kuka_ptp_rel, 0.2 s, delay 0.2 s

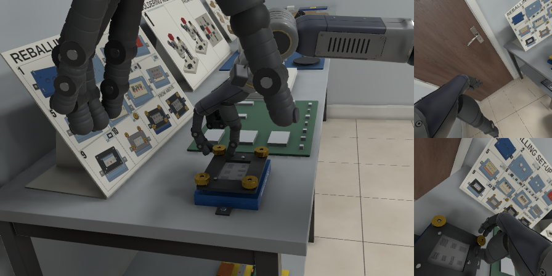R joints -8 4 -3 93 -13 -63 22, 485 -155 49, 0 0 -100, 99 -14 0, 31, tips 16 23 124, 24 69 126, 7 69 126, -10 40 66, -22 39 60. L joints -36 76 81 135 -47 -107 -85, 362 290 302, 0 0 -100, -100 0 0, 96, tips 15 12 123, 21 -106 124, 4 -106 125, -13 -107 122, -28 -104 102. Torso joints 640. Base. Camera 272 521 390, 30 -86 -41, -95 -29 -9

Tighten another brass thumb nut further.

R: PTP_REL {A1 4.15, A2 3.39, A3 1.76, A4 -3.58, A5 14.64, A6 -5.84, A7 -25.98}
R: GRIP(29.7)
